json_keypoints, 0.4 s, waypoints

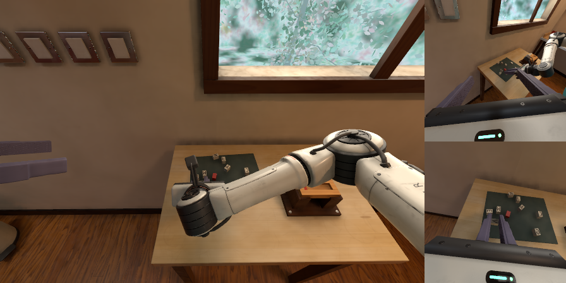R 465 20 864, 71 1 -71, 1 -100 0, 21. L 376 293 1108, 56 -65 -50, -61 -74 28, 128. Base. Camera 152 -3 1348, 72 -3 -70, -4 -100 0
{"right": {"points": [379.8, 19.0, 948.6, 464.6, 40.1, 863.8, 464.9, -0.9, 863.8]}, "left": {"points": [308.6, 372.0, 1168.2, 330.7, 238.7, 1128.1, 421.5, 348.2, 1087.3]}, "base": [0.0, 0.0, 0.000]}

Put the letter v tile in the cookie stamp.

{"right": {"points": [377.0, -63.1, 1001.4, 452.8, -22.2, 916.3, 462.5, -53.1, 916.3]}, "left": {"points": [308.6, 371.3, 1168.9, 330.7, 238.0, 1128.6, 421.5, 347.6, 1087.9]}}
